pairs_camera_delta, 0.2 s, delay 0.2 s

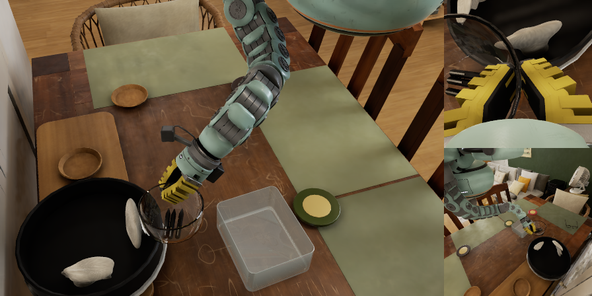R -106 87 893, -66 69 30, -26 -59 77, 1. Camera 871, 1 -70 -71

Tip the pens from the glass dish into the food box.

position x=+107 y=+0 z=+2 rotation rx=+0.0 ry=+5.2 rz=+4.0 grip=-1
